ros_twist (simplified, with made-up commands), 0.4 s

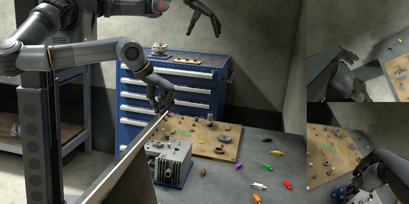R 465 -400 157, 0 0 -100, 93 36 1, 0, tips 17 40 122, 24 58 124, 6 53 124, -13 42 57. L 606 -12 363, 0 0 -100, -100 0 0, 96, tips 17 13 122, 29 -106 123, 6 -107 125, -18 -107 121. Base. Camera 524 -1417 522, -7 95 -32, 99 9 4

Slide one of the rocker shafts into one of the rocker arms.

right_twist: {linear: {x: -0.025, y: -0.128, z: -0.035}, angular: {x: 0.00, y: 0.00, z: 0.23}}
right_gripper: {position: 0.000}
right_thumb: {thumb_x: 0.000, thumb_y: 0.000, thumb_z: 0.000}
right_index: {index_x: 0.000, index_y: 0.000, index_z: 0.000}
right_middle: {middle_x: 0.000, middle_y: 0.000, middle_z: 0.000}
right_ring: {ring_x: 0.000, ring_y: 0.000, ring_z: 0.000}
left_twist: {linear: {x: 0.000, y: 0.000, z: 0.000}, angular: {x: 0.00, y: 0.00, z: 0.00}}
left_gripper: {position: 0.096}
left_thumb: {thumb_x: 0.000, thumb_y: 0.000, thumb_z: 0.000}
left_index: {index_x: 0.000, index_y: 0.000, index_z: 0.000}
left_middle: {middle_x: 0.000, middle_y: 0.000, middle_z: 0.000}
left_ring: {ring_x: 0.000, ring_y: 0.000, ring_z: 0.000}
cmd_vel: {linear: {x: 0.000, y: 0.000}, angular: {z: 0.000}}
